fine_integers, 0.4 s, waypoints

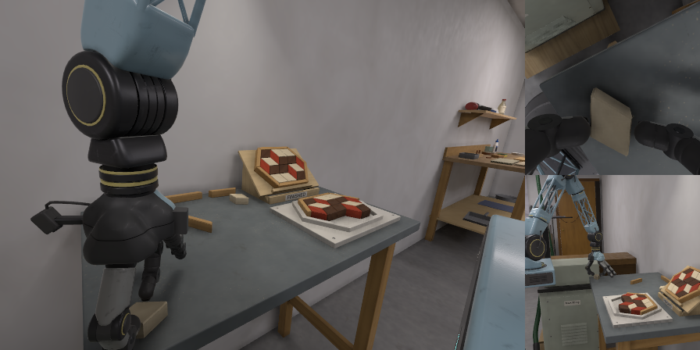R 483 259 24, 1 0 -100, 79 -61 0, 38, tips 0 -32 158, 30 124 157, 0 30 160, -30 124 157. Base. Camera 183 343 295, 68 -69 -24, -70 -71 7
48299,25881,2385,28185,13871,117,3818,0,-3177,15778,3034,12446,15718,0,2971,15978,-3034,12437,15707,0,0,0

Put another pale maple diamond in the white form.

48301,25877,2391,28256,13741,120,1513,0,-2727,15686,3034,12146,15968,0,2322,15830,-3034,12037,16057,-36,-1,0
